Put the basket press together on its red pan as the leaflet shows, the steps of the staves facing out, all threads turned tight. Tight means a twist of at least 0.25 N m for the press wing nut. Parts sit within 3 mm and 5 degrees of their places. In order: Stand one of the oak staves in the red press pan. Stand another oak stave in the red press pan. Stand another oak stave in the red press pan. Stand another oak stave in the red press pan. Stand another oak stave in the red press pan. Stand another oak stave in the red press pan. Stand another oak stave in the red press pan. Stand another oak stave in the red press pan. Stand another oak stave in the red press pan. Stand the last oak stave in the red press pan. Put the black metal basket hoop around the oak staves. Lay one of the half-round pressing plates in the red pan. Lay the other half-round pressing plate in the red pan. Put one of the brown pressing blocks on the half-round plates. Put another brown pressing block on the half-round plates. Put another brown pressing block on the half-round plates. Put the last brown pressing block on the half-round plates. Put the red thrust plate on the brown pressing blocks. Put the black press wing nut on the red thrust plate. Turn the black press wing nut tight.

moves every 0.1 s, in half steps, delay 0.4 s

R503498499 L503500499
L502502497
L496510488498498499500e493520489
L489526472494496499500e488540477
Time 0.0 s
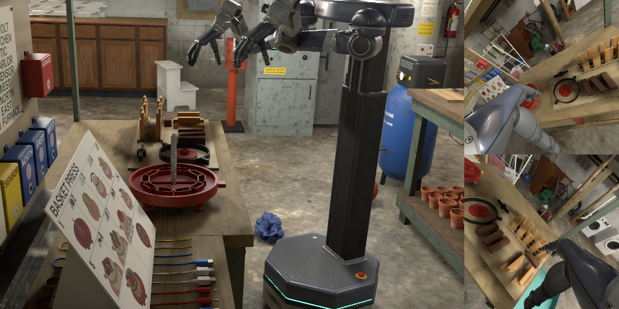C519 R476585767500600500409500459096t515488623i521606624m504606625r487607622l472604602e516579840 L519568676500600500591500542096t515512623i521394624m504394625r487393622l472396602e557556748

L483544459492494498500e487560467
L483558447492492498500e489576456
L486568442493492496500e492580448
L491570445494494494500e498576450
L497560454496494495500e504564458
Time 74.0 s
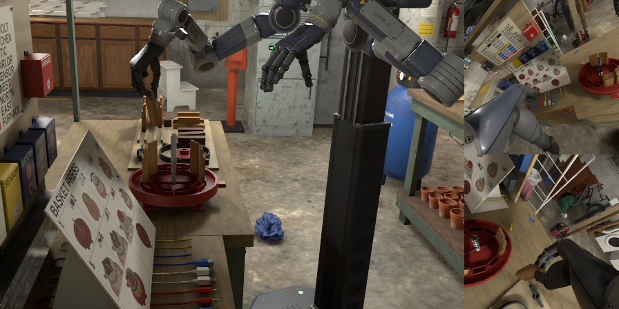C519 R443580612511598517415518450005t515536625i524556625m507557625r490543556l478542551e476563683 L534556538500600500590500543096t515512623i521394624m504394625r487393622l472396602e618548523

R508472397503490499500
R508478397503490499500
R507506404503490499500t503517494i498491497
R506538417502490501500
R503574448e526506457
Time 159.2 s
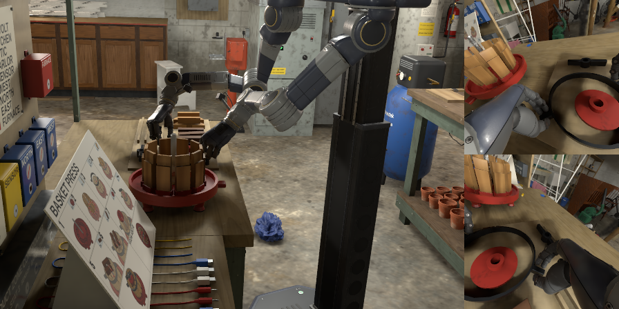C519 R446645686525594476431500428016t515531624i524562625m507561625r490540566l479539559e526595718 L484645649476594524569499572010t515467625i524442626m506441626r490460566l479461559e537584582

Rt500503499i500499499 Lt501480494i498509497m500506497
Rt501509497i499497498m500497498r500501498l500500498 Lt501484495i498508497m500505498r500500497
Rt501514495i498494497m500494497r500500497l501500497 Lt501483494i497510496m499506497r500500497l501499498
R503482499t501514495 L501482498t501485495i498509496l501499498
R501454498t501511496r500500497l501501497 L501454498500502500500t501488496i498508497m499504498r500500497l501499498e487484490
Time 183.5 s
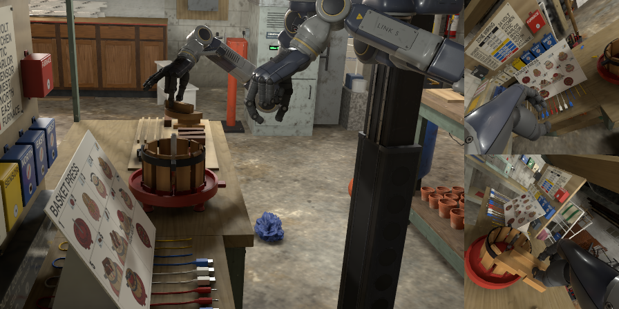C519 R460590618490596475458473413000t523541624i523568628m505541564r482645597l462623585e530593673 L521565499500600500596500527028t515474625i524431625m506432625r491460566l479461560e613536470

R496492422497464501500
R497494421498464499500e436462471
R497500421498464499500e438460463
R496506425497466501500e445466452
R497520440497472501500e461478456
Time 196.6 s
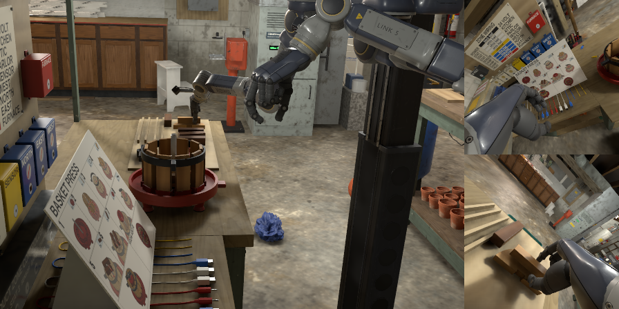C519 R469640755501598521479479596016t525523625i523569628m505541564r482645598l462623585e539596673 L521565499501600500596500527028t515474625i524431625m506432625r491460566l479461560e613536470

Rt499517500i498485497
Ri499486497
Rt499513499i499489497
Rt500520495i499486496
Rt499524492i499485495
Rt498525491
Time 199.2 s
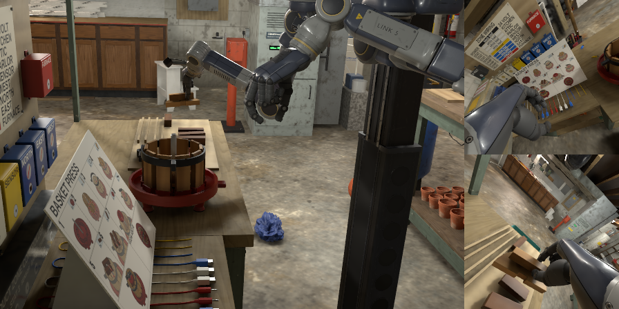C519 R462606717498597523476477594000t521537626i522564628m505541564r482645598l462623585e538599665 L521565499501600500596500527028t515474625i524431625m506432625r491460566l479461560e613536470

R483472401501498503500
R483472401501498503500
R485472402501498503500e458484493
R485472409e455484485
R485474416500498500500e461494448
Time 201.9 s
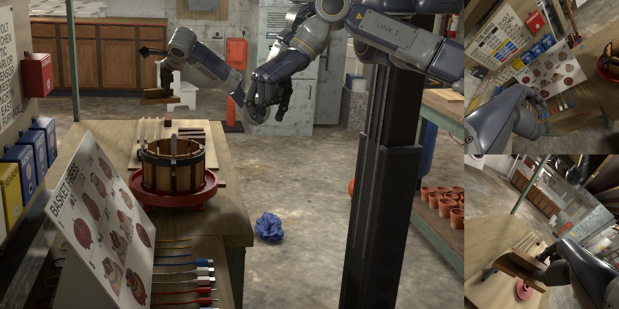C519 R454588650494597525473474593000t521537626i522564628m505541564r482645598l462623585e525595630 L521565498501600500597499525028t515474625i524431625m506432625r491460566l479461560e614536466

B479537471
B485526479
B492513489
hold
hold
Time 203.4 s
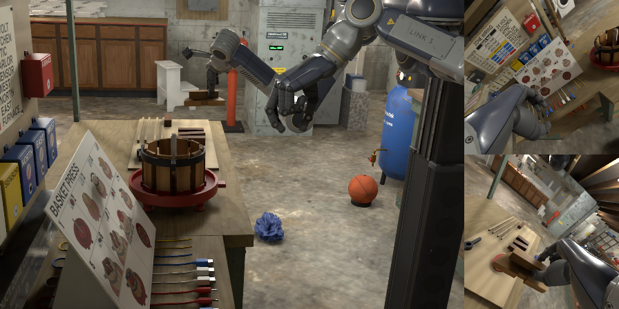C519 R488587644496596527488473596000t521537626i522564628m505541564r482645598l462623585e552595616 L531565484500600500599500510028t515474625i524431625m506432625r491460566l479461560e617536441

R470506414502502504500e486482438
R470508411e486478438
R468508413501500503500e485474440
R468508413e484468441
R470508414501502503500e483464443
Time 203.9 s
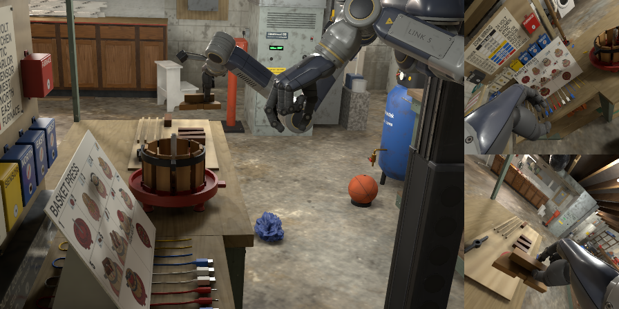C519 R483589632496596527489473596000t521537626i522564628m505541564r482645598l462623585e550592605 L531565485500600500599500510028t515474625i524431625m506432625r491460566l479461560e616536441

R469508416e487458436
R471508417501500503500e491454429
R475506429e493454438
R483504447499500502500e495462455
R492502474e496478476
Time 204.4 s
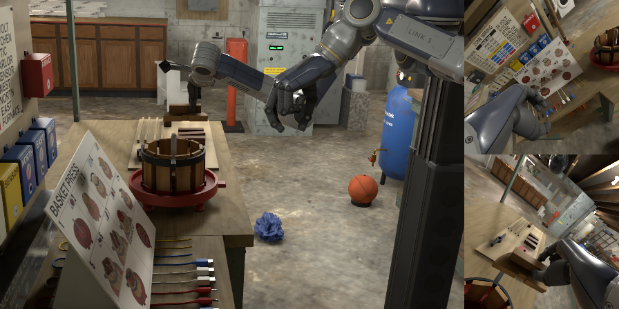C519 R474591607495596529491471595000t521537626i522564628m505541564r482645598l462623585e546583589 L530565485500600500600500510028t515474625i524431625m506432625r491460566l479461560e616536441

R499500495499500502500
hold
hold
hold
hold
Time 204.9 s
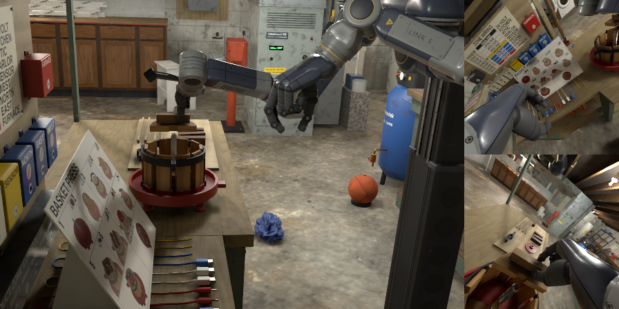C519 R469593592494596529491471595000t521537626i522564628m505541564r482645598l462623585e545576578 L530565484500600500600500510028t515474625i524431625m506432625r491460566l479461560e616536441

R505518499500502500500
R508538495500504500500
R507552497
R503558502
R502562504
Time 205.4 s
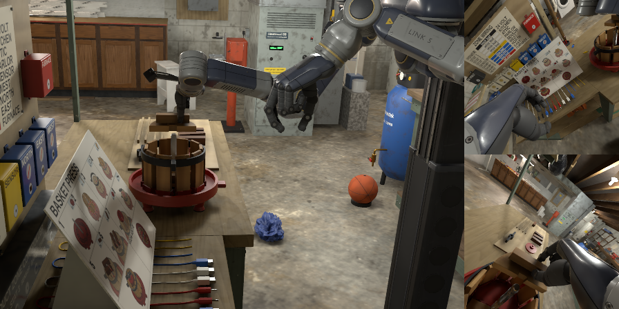C519 R469593593493596529491471595000t521537626i522564628m505541564r482645598l462623585e546576579 L531565485500600500600500510028t515474625i524431625m506432625r491460566l479461560e616536441

R502562504
R503562502
R503560502
R502556501499500502500
R502550501
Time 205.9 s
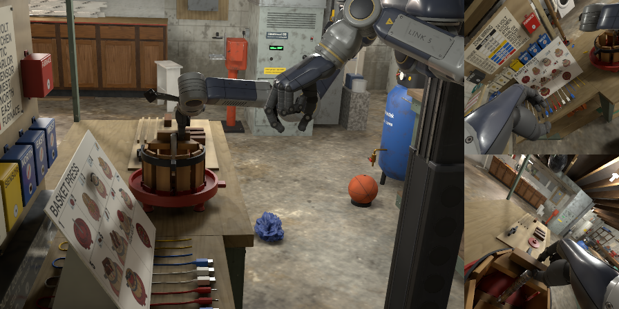C519 R470609592494595529493470595000t521537626i522564628m505541564r482645598l462623585e548579580 L530565485500600500600500510028t515474625i524431625m506432625r491460566l479461560e616536441

R503538502
R503526502
R502518501
R502516501
R502508501
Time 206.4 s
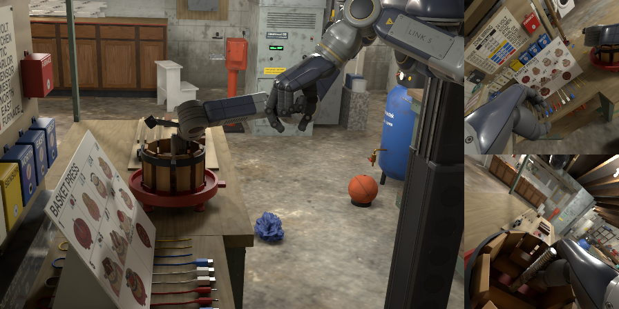C519 R470625592494596529493471595000t521537626i522564628m505541564r482645598l462623585e548581582 L530565485500600500600500510028t515474625i524431625m506432625r491460566l479461560e616536441

hold
hold
hold
Rt500499500i499489497
hold
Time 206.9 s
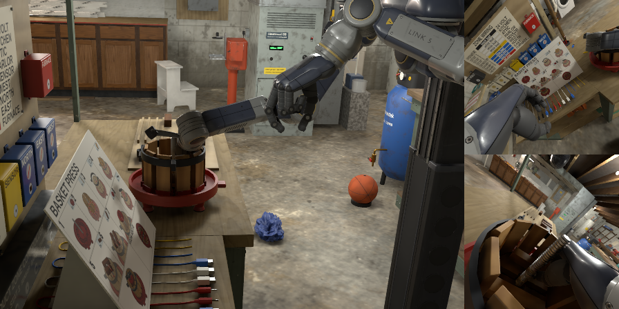C519 R470629591494596529493471595000t521537626i522564628m505541564r482645597l462623585e547580582 L531565485500600500600500510028t515474625i524431625m506432625r491460566l479461560e616536441

Rt500499500i499489497
Rt501501500
Rt501502500
Ri500496499
hold
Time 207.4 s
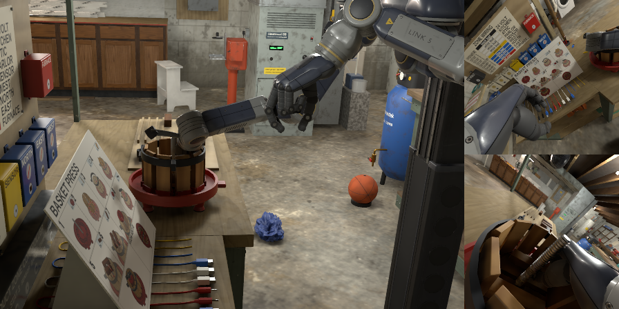C519 R470629591494596529493471595004t520532627i522561627m505541564r482645597l462623585e547580582 L531565485500600500600500510028t515474625i524431625m506432625r491460566l479461560e616536441

hold
Rt502499500i500501500
hold
Rt502499500
Rt502499500i500501500
Rt502499500
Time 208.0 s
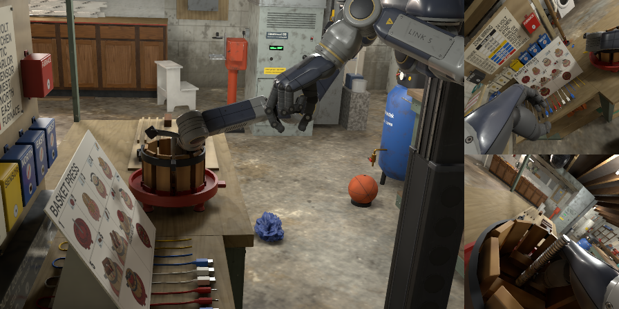C519 R470629591494596529493471595005t521530627i523560627m505541564r482645597l462623585e547580582 L531565485500600500600500510028t515474625i524431625m506432625r491460566l479461560e616536441

Rt502499500
Rt502499500i500501500
Rt502499500
hold
Rt501499500i500501500
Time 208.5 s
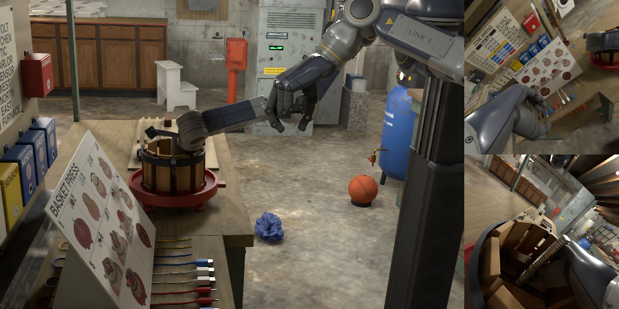C519 R470629591493596529493471595009t524528627i523563627m505541564r482645597l462623585e547580582 L531565485500600500600500510028t515474625i524431625m506432625r491460566l479461560e616536441

hold
hold
Ri500501500
Rt499486499i500507500
R503490502i499508499r501500500
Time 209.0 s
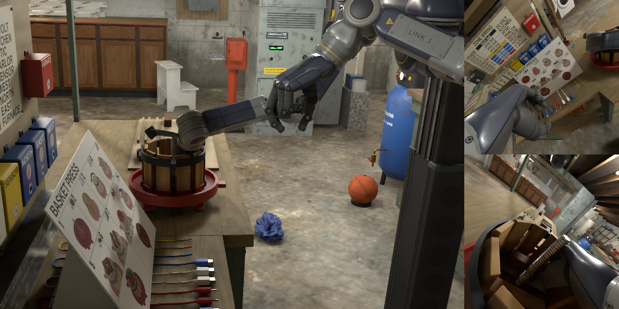C519 R470629591493596529493471595011t526527627i523565627m505541564r482645597l462623585e547580582 L531565485500600500600500510028t515474625i524431625m506432625r491460566l479461560e616536441

R503480502
R501462503i500501500
R501446503t500501499i500499500r499500500
R503428502t500504499r499500500
R503416502t500505499i499500499e499486486
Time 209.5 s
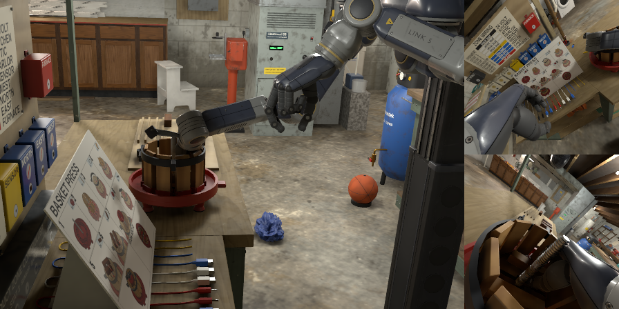C519 R470628591493596529493471595026t525515626i522572627m505541564r483645597l462623585e548581582 L530565485500600500600500510028t515474625i524431625m506432625r491460566l479461560e616536441

R502410501t499504499
R501412503
R502420504
R502434504t500501500e489480487
R502462504e494484487
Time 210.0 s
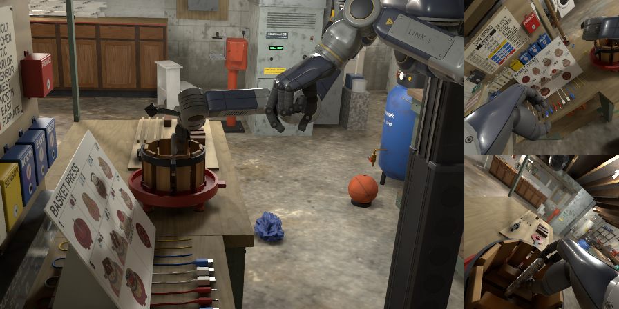C519 R470610591493596529493471595024t525517625i522572626m505541564r482645597l462623585e548578580 L530565485500600500600500510028t515474625i524431625m506432625r491460566l479461560e616536441

hold
hold
hold
hold
hold
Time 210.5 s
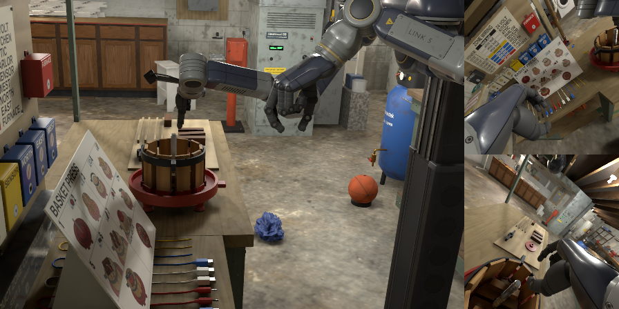C519 R470594591494596529493471595022t525520625i521572626m505541564r482645597l462623585e546575577 L531565485500600500600500510028t515474625i524431625m506432625r491460566l479461560e616536441

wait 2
Rt490503500i500504500m500500508r502488511l504495506
Rm501501510r503486513l504496505
Rm500501510r502486512l504496505
Rm500503510l503495505
Rm499503510l502494506
Rm500504510
Rm500505510
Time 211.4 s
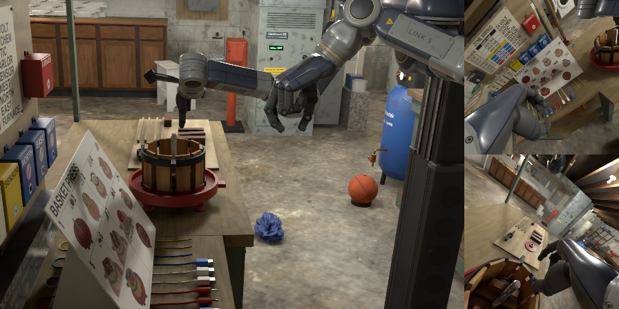C519 R470594591494596529493471595021t516522625i521576626m506541572r484633608l465619590e546575577 L531565485500600500600500510028t515474625i524431625m506432625r491460566l479461560e616536441

Rm500506510
Rm500507510
Rm500508510
Rm500509509
Rm500510509
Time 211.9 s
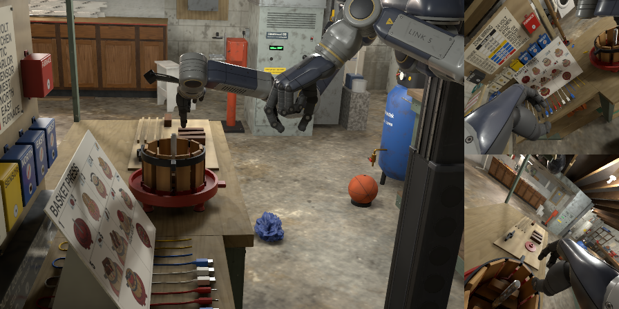C519 R470594591494596529493471595024t515523625i521576626m505546588r485629612l468613596e546575577 L531565485500600500600500510028t515474625i524431625m506432625r491460566l479461560e616536441

R503500507m499511508
R505508531498500499500m500512508e509510501
R505518561m500513507e514522508
R508528584496502500500m500513506e514532523
R508530598496502500500m500514505
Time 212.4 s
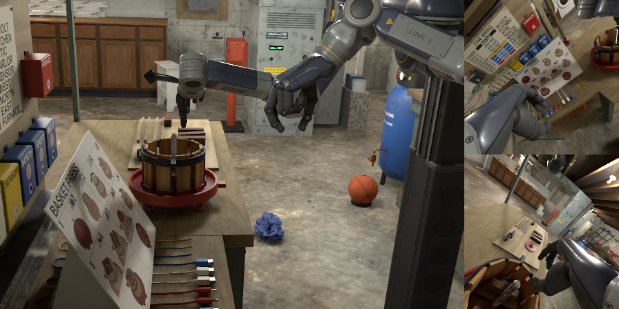C519 R470594591494596529493471595030t515523625i521576626m505560604r485629612l468613596e546575577 L531565485500600500600500510028t515474625i524431625m506432625r491460566l479461560e616536441

R507532600496500500500m500515504
R507532600496502500500m500515503
R507532600496502500500m500516502
R508532598m500516500
R508532598497502501500m500516499
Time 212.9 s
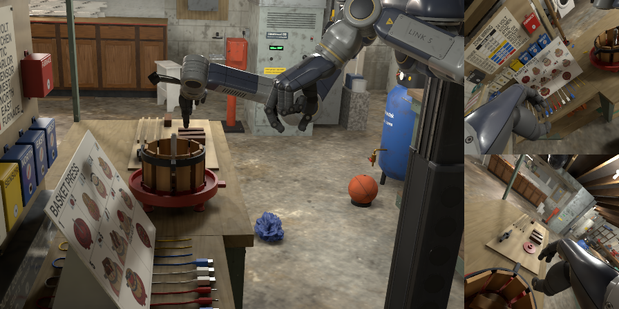C519 R471600611495596526493474596041t515523625i521576626m505580614r485629612l468613596e550584584 L531565485500600500600500510028t515474625i524431625m506432625r491460566l479461560e616536441

R507532600496502500500m500514499
R509532601496502500500m500510500
R509532601496500500500m500507501
R507532600496500500500m500506501
R507532600497502501500m500506501
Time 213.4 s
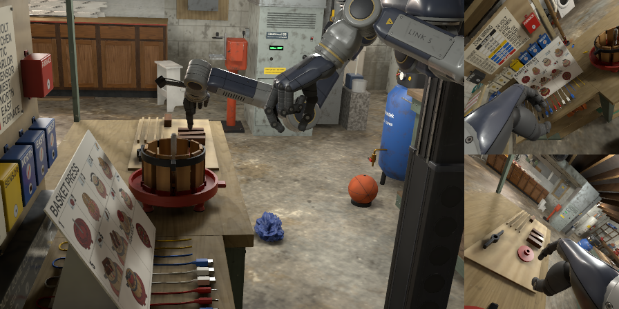C519 R472609637496597522495478597053t514523625i521576626m505606616r485629612l468613596e551590595 L531565485500600500600500510028t515474625i524431625m506432625r491460566l479461560e617536441

R508532598497502501500m500506500
R508534598496502500500m499506500
R506534597m499506500
R506534597497500501500m500506500
R507538596496500502500m500506499
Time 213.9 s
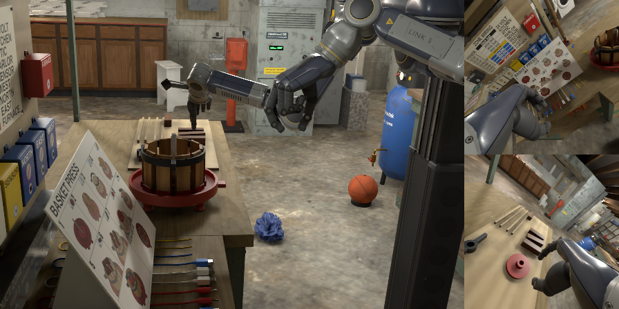C519 R473618665497598518496482598059t515523625i521576626m505618617r485629612l468613596e548591604 L531565485500600500600500510028t515474625i524431625m506432625r491460566l479461560e617536441

R506542590496502500500m500506499
R504542570497502501500m500506499
R504538547m500506499
R503522523m500506498
Rm500506497
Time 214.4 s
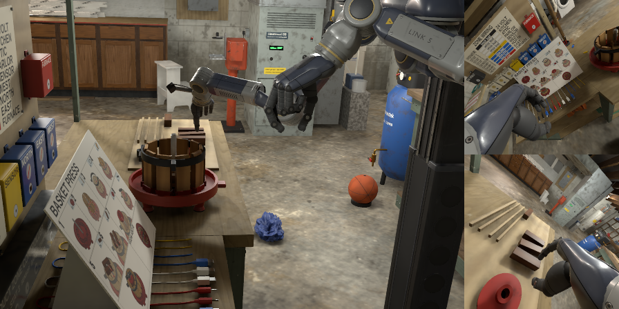C519 R474629691498599514496486599064t515523625i521576626m504628617r485629612l468613596e543589617 L530565485500600500600500510028t515474625i524431625m506432625r491460566l479461560e617536441

R502498501500500500500m500506497
Rm500506497
Rm500505498
Rm500504498
hold
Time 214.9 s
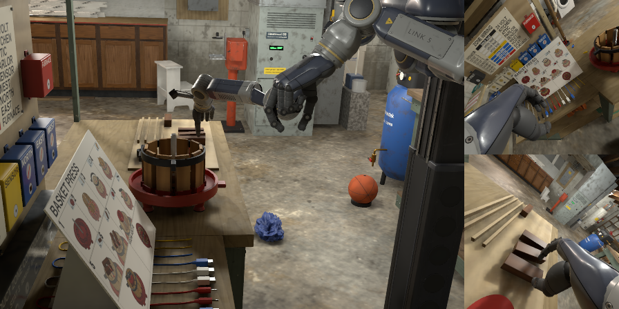C519 R474635700498599513497487599069t515523625i521576626m504638614r485629612l468613596e542588621 L530565485500600500600500510028t515474625i524431625m506432625r491460566l479461560e617536441

R501498498m500501499
R502498497
hold
hold
hold
R502514501
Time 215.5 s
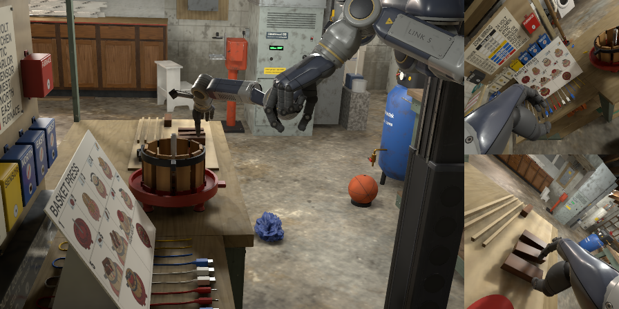C519 R474635699498599513497487599073t515523625i521576626m504645610r485629612l468613596e541588621 L530565485500600500600500510028t515474625i524431625m506432625r491460566l479461560e617536441

R502528501
R502532501
R503526499
R503514499
hold
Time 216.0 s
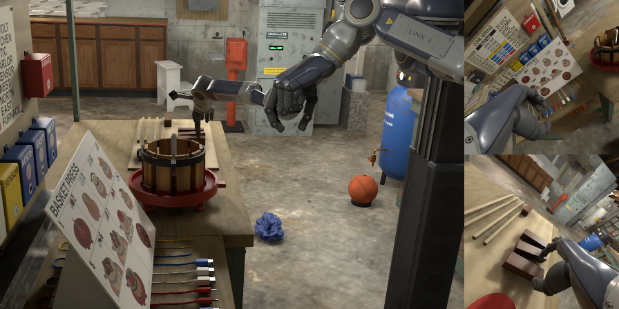C519 R474639699498599513497487599073t515523625i521576626m504645610r485629612l468613596e542588621 L531565485500600500600500510028t515474625i524431625m506432625r491460566l479461560e617536441

R502498501500502500500
hold
hold
Rt500497500i500493500
Rt500511500i500491501
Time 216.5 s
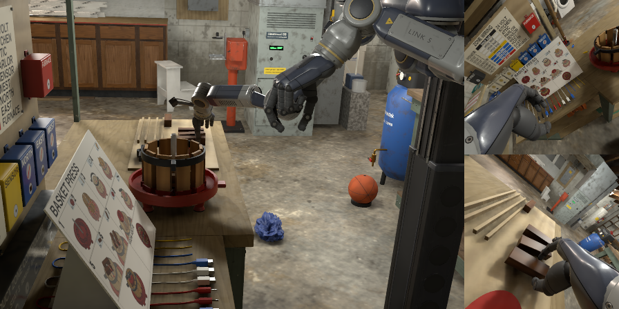C519 R474642699498599513497487599073t515523625i521576626m504645610r485629612l468613596e542588622 L531565485500600500600500510028t515474625i524431625m506432625r491460566l479461560e617536441

Ri500491501
Ri500490500
Rt501510499i499487498
Rt502515496i499486497
Ri499487497
Rt503516496
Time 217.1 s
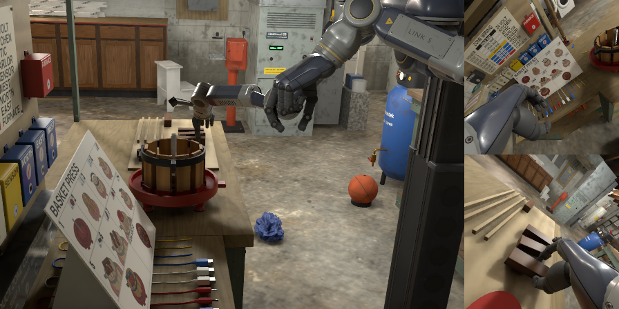C519 R474642699498599513498487599064t514529625i522570627m504645610r485629612l468613596e542588622 L530565485500600500600500510028t515474625i524431625m506432625r491460566l479461560e617536441

Rt504519494
Rt505522493
hold
hold
R500476493500496500500
R496452479500490500500
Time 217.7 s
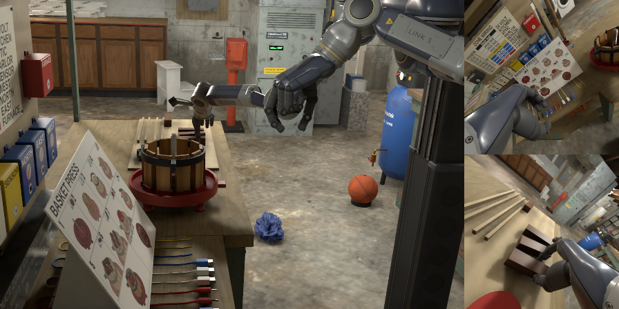C519 R474642699498599513498487599062t514530625i522569628m504645610r485629612l468613596e542588622 L531565485500600500600500510028t515474625i524431625m506432625r491460566l479461560e617536441

R493436454502482501500
R492432432502474501500e522516452
R489436421499468502500
R488444416497466501500
R487450413499466502500
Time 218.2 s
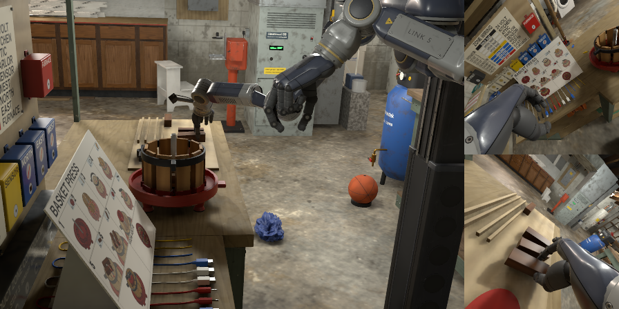C519 R474636696497599513493487599061t515533624i522572628m504645610r485629612l468613596e544590617 L530565485501600500600500510028t515474625i524431625m506432625r491460566l479461560e616536441

R486454415499466502500
R488456416499464502500
R487456413499464502500
R487456413497466501500
R486458415497466501500
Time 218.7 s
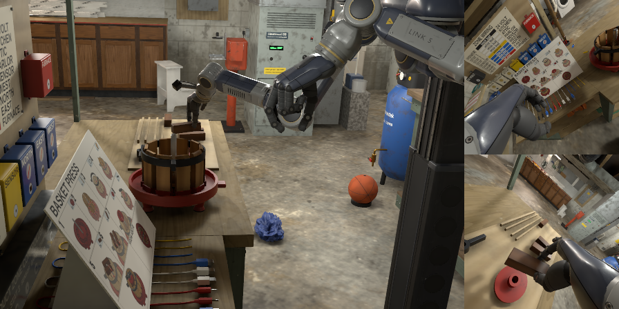C519 R470620673492599512463486592061t515533624i522572628m504645610r485629612l468613596e553594608 L531565485501600500600500510028t515474625i524431625m506432625r491460566l479461560e616536441

R486458415499464502500
R488458416497464501500
R486456415497466501500
R486456415497466501500
R486456415499464502500
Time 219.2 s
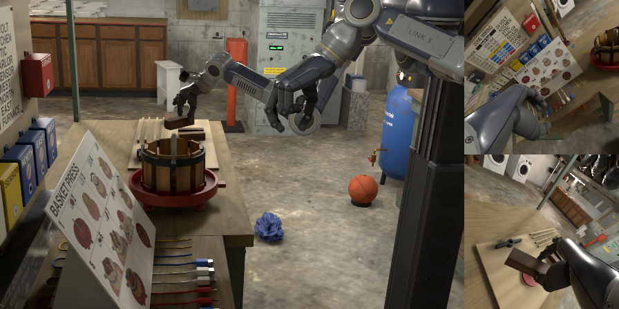C519 R466608649488599507435486575061t515533624i522572628m504645610r485629612l468613596e557596604 L531565485500600500600500510028t515474625i524431625m506432625r491460566l479461560e616536441

R488456416499464502500e486486477
R488456416497466501500
R488458416497466501500
R486464415497466501500
R486470415497464501500
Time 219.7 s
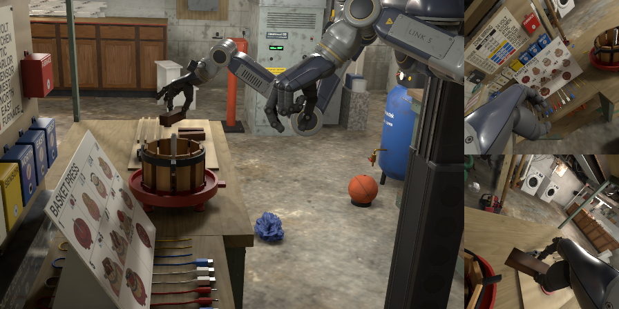C519 R463596624485599502414486549061t515533624i522572628m504645610r485629612l468613596e555594599 L530565485500600500600500510028t515474625i524431625m506432625r491460566l479461560e616536441

R487484417497464501500
R488500420497468501500
R492522444497476501500
R497540470497486501500
R501530491
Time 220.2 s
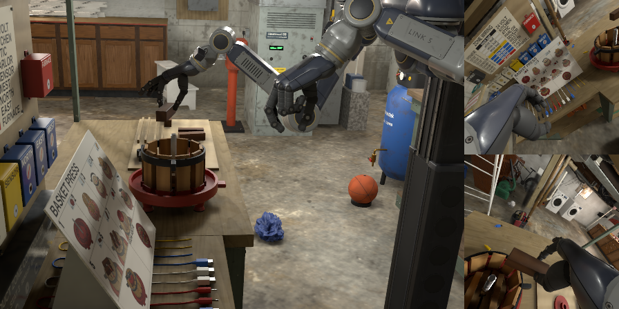C519 R459587600486599496403487519061t515533624i522572628m504645610r485629612l468613596e551590594 L530565485500600500600500510028t515474625i524431625m506432625r491460566l479461560e616536441

R502510501
R503500502500500500500
hold
R502500501
R506518506499496502500
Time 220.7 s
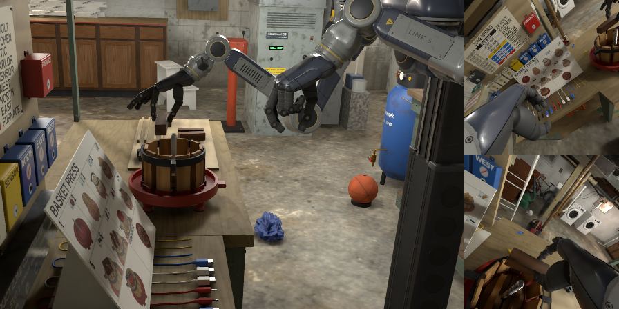C519 R457593589486599492401487504061t515533624i522572628m504645610r485629612l468613596e553591595 L530565485500600500600500510028t515474625i524431625m506432625r491460566l479461560e616536441

R508538510497494501500
R506552509
R504558505
R502562504
R502562501
